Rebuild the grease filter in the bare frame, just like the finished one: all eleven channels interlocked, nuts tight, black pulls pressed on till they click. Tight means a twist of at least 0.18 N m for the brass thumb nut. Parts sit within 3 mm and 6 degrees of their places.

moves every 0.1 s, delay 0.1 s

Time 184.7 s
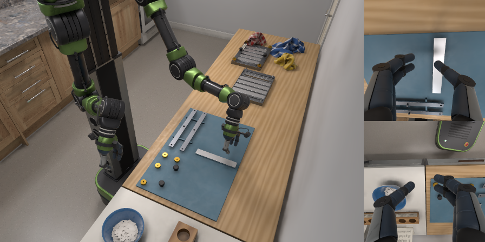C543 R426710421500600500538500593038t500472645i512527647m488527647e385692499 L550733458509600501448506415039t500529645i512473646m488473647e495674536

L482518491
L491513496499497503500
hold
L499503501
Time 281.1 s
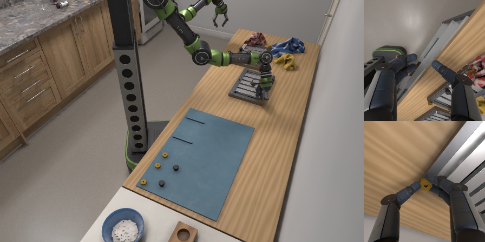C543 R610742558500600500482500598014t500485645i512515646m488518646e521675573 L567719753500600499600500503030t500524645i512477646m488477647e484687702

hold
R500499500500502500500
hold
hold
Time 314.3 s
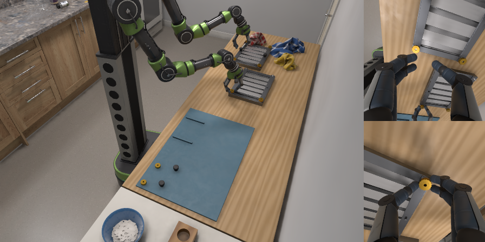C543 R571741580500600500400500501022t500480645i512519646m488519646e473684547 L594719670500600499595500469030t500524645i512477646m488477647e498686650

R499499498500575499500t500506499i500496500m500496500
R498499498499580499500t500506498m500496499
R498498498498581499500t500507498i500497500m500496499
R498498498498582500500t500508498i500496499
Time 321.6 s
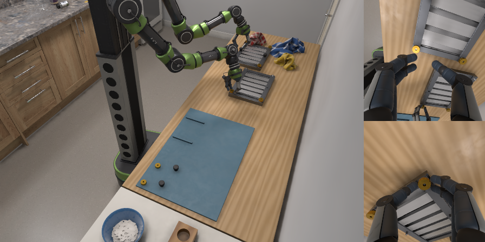C543 R571742580499600501436498577026t500478644i512521645m488521646e484676556 L594719670500600499595500469030t500524645i512477646m488477647e498687650

R500499500500421498500t500502500i500499500m500497500
R500498500500427498500t500504500i500496500m500496500
R501498500501447497500m500496500
R501498499501474498500t500500501i500501500m500500501
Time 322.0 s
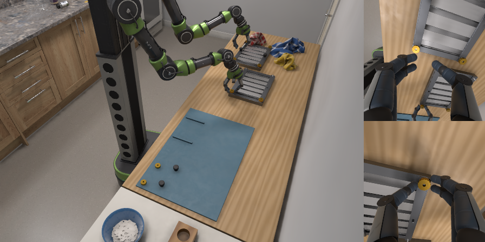C543 R571742580498600499400498505024t500479645i512520646m488519646e474683549 L594719670500600499595500469030t500524645i512477646m488477647e498686650

R500499499501510499500t500503499i500500499m500499500
R499499499501540500500t500508497i500495499m500494498
R498500499501561500500t500511496i500492498m500491497
R499499499500573499500
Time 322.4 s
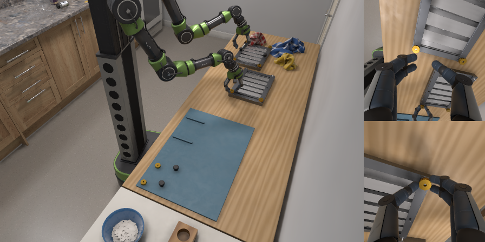C543 R571742580499600500401499513020t500481645i512518645m488518646e473684548 L594719670500600499595500469030t500524645i512477646m488477647e498686650

R499499498499579499500
R498499498499581499500
R498499498499582499500
R498499499498582500500
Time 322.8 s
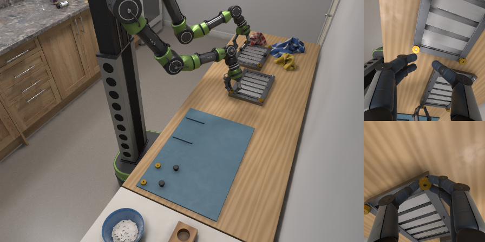C543 R571742580500600502442498582018t500481644i512516645m488517646e481678555 L594719670500600499595500469030t500524645i512477646m488477647e498686650

R498498499498582501500
R498498499499581501500t500508497i500497499m500495498
R497498499499563501500t500503499i500499500m500498500
Rt500499500i500501500m500501500
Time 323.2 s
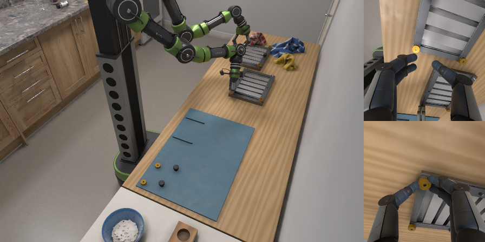C543 R571742580501600501524498597017t500481644i512516645m488516646e496665561 L594719670500600499595500469030t500524645i512477646m488477647e498686650

R498498499499499501500t500498500i500502500m500503500
R498498499500463501500t500497500i500503500m500504500
R498498499500437501500
R498498498500425500500i500502500
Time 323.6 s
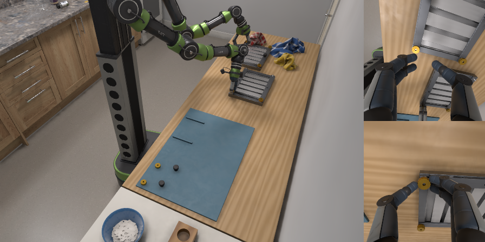C543 R571742580500600501524499597024t500478645i512518645m488519646e500662562 L594719670500600499595500469030t500524645i512477646m488477647e497687650

R498498498499420499500
R499499498499419499500i500502500m500503500
R499499499499418499500t500499501i500503501
R500499499499418498500t500500501i500501501m500500501
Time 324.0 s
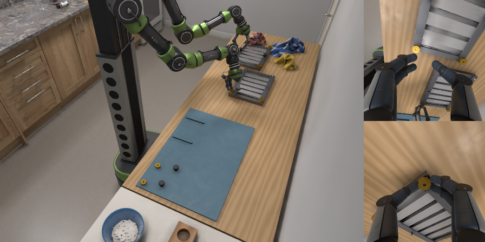C543 R571742580499600501443498582026t500478645i512520645m488521646e485675557 L594719670500600499595500469030t500524645i512477646m488477647e498687650

R500499499500420498500t500501500m500498500
R500498499500422497500t500501500m500499500
R500498499501438497500t500503499i500498500m500498499
R501498500501460497500t500507498i500496499m500496499
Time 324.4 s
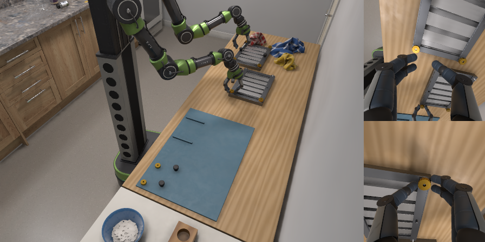C543 R570742580498600499401498511026t500478645i512521646m488521646e475683550 L594719670500600499595500469030t500524645i512477646m488477647e498686650

Rt500510497i500493498m500493498
Rt500507498m500495499
Rt500496502i500502501m500503501
Rt500494502i500503501
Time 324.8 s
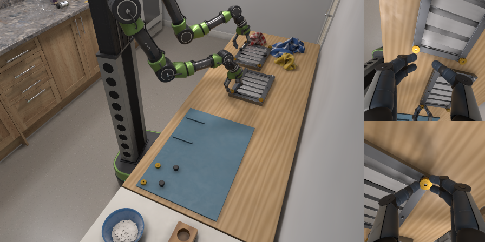C543 R571742580500600500401500487018t500483644i512518645m488518646e472684547 L594719670500600499595500469030t500524645i512477646m488477647e498686650

Rt500495502i500503501m500503501
Rt500503500i500498500m500498500
R498500499500501500500t500509497i500494498m500494498
R498500499500515500500t500512496i500491498m500491498
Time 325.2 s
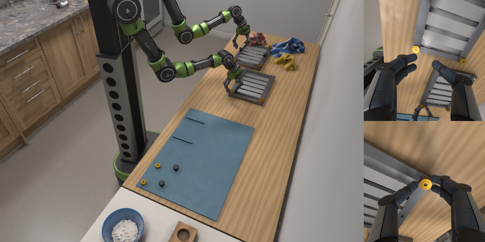C543 R571741580500600500401500486023t500480646i512520646m488520646e472684547 L594719670500600499595500469030t500524645i512477646m488477647e498686650

R498500498500536500500i500492498m500492498
R498499498500557501500t500507498i500495499m500494499
R498499498500570500500
R498499498500577500500m500496499
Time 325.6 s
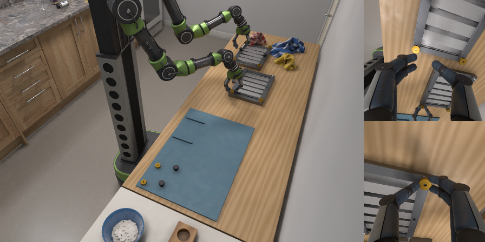C543 R571742580499600501403499524017t500482645i512517646m488516646e474683549 L594719670500600499595500469030t500524645i512477646m488477647e498686650

R498499499499581499500t500506498i500497499m500497499
R498499499499582499500i500498499m500498499
R498499499498582500500t500505498
R498499499498582500500t500504499
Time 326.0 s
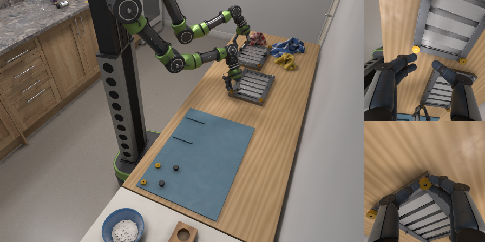C543 R571742579500600502454498589017t500482645i512517646m488517646e483677556 L594719670500600499595500469030t500524645i512477646m488477647e498687650

R498498499499582501500t500505498
R497498499499571501500t500503499i500499500m500499500
R498498499499549501500t500501500i500500501m500500501
R498498499499517501500t500499500i500502500m500502500
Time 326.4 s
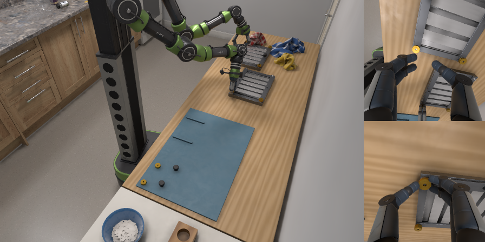C543 R570742579501600501533499594018t500482645i512517646m488517646e498663561 L594719670500600499595500469030t500524645i512477646m488477647e498686650

R499498499500483501500t500498500i500503500m500503500
R499499499500457501500t500497500i500504500m500504500
R498499499500442501500i500503500
R498499499500436500500t500498500i500501500m500502500
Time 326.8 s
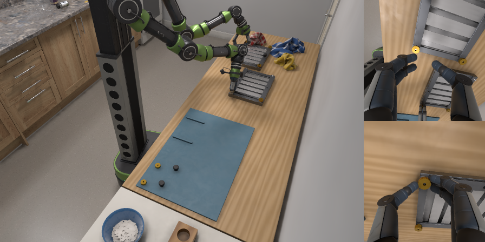C543 R571742580500600501519499598024t500479645i512521646m488520646e499663562 L594719670500600499595500469030t500524645i512477646m488477647e497687650

R498498498499434499500
R499499499499433499500i500501500m500501500
R499499499499433499500t500499500m500502500
R499499499499433499500t500501500i500500501m500499500
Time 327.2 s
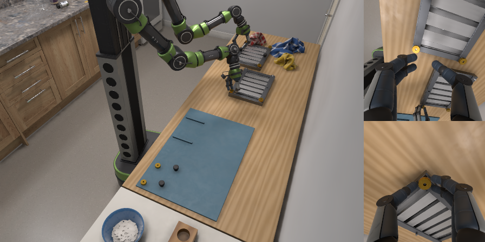C543 R571742580499600501451499587027t500477645i512522646m488521646e486674558 L594719670500600499595500469030t500524645i512477646m488477647e498687650

R499499499500434499500t500504499i500497499m500496499
R499498499500443498500t500504500i500496500m500496500
R499498499500462498500t500499500i500499500m500501500
R499499498500490498500t500502500i500498500m500499500
